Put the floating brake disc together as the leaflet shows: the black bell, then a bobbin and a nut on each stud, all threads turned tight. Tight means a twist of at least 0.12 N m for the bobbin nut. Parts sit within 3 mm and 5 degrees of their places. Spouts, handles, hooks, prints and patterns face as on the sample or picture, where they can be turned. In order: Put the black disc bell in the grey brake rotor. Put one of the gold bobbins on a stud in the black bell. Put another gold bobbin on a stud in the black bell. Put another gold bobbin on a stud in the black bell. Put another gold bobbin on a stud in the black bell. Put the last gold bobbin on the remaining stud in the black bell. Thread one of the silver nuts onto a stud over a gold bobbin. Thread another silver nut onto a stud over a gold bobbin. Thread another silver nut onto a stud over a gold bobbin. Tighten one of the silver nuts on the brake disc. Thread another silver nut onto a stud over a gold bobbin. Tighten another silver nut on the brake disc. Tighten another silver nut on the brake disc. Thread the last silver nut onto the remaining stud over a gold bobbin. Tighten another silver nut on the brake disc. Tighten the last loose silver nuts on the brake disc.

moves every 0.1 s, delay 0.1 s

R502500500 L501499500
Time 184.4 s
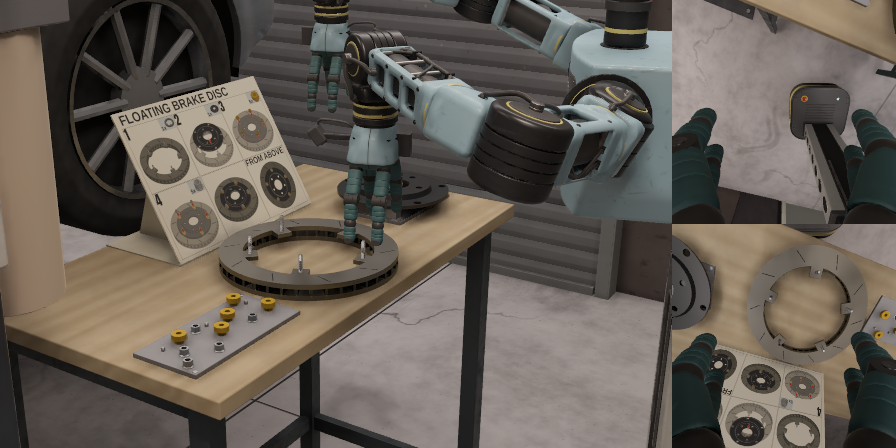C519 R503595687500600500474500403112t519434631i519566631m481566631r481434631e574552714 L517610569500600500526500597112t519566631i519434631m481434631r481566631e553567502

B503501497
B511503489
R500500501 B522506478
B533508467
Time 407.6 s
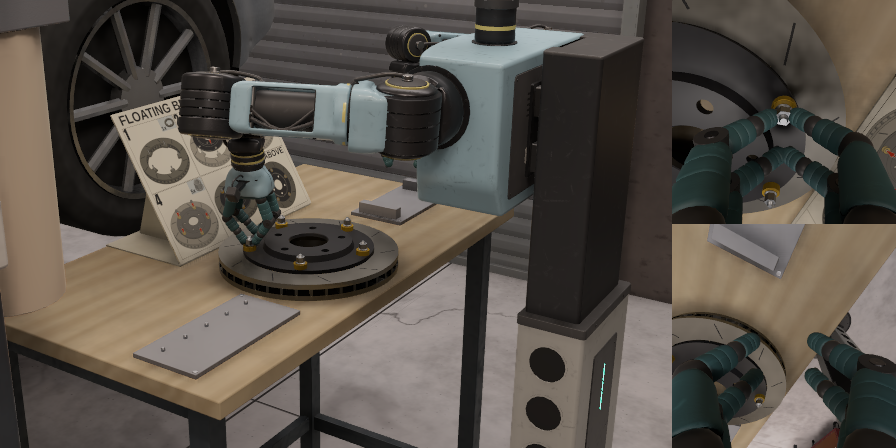C519 R538631711498599490599500487040t519472631i519528631m481527631r481472631e610586743 L467655672503599510404500529007t520511630i519488631m481495627r481505627e461577594

Lt499480489i500532479m500524483r500476483
Lt500493497i500512495m500509496r500491496
L501498498t500501500i500499500m500499500r500501500
Lt500503500i500497500m500497500r500503500
L500498498t500504500i500495500m500495500r500505500
L500493498t499515500i500484500m500484502r500517502
L498485496500498500500t499516501m500483503r500518503
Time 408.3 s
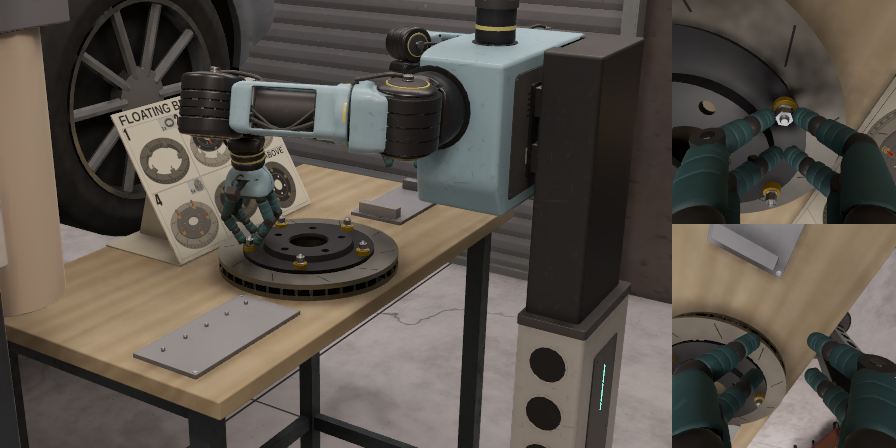C519 R538631710498599490599500487040t519472631i519528631m481527631r481472631e610586743 L467654672503599510404500529019t520517630i519482631m481489628r481511628e461576593

L491472485500490500500t499511501i500489500m500484503r500516503e498482483
L483460470500481500500i500496500
L471453452500470500500r500505501
L463453438500462500500m500497500r500503500
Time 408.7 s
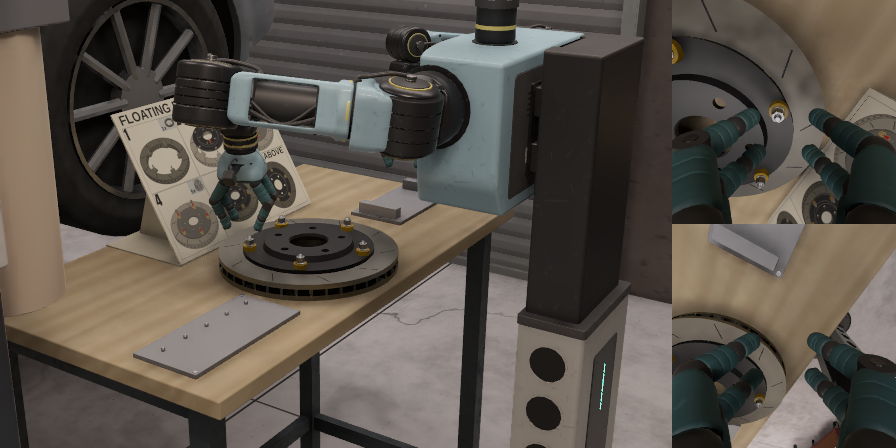C519 R538631711498599490599500487040t519472631i519528631m481527631r481472631e610586743 L461641663500599510400499510040t519529631i519472631m481474631r481526631e460569582

L460463431500458499500
L462475433500459499500e510493440
L470487446499467499500
L479495462499477500500
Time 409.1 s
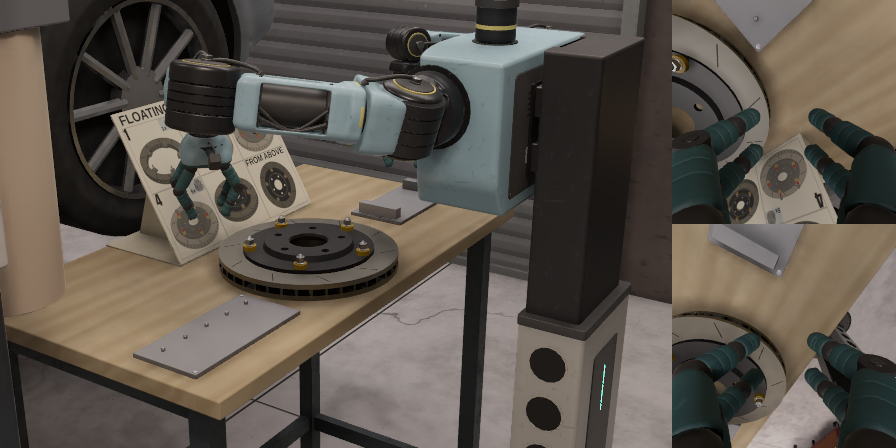C519 R538631710498599490599500487040t519472631i519528631m481527631r481472631e610585743 L447631641496599511407501462040t519529631i519472631m481472631r481528631e463566560

L489499480499487500500
hold
hold
hold
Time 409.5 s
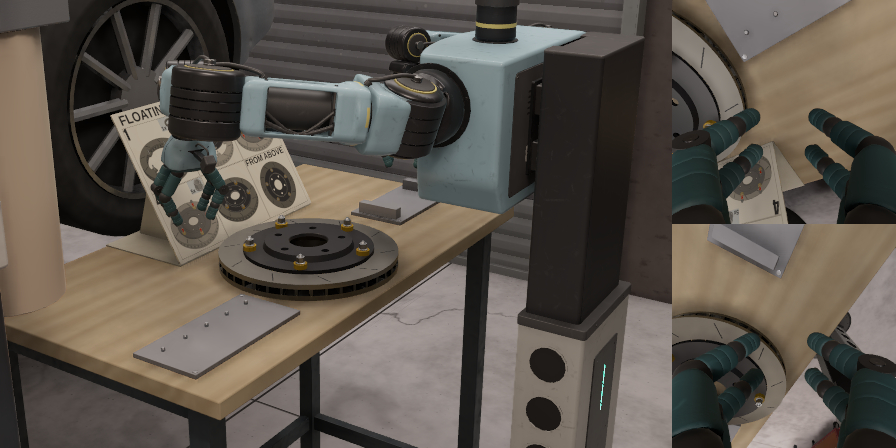C519 R538631710498599490599500487040t519472631i519528631m481527631r481472631e610585743 L444631636495599510412500452040t519529631i519472631m481472631r481528631e464567556

hold
hold
hold
hold
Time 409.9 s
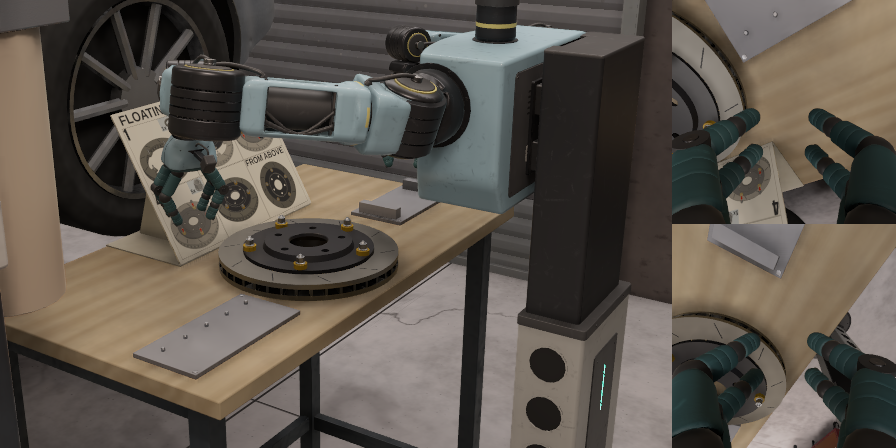C519 R538631710498599490599500487040t519472631i519528631m481527631r481472631e610585743 L444631636495599509412500452040t519529631i519472631m481472631r481528631e464567556

hold
hold
hold
hold
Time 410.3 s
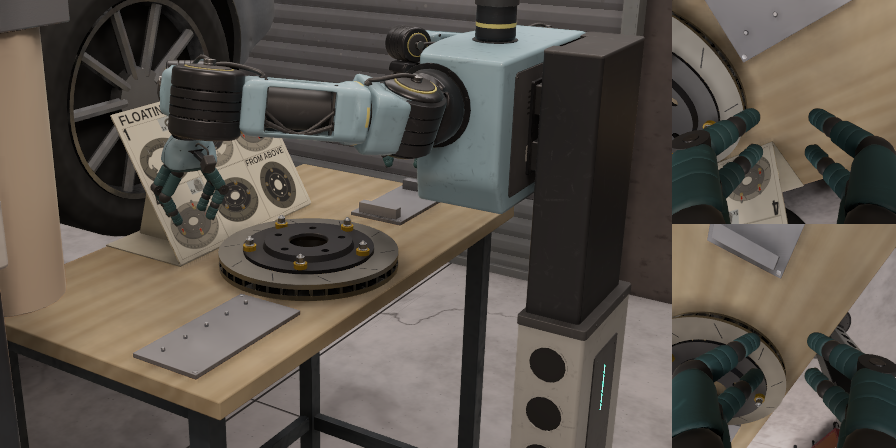C519 R538631710498599490599500487040t519472631i519528631m481527631r481472631e610585743 L444631636495599509412500452040t519529631i519472631m481472631r481528631e464567556

done
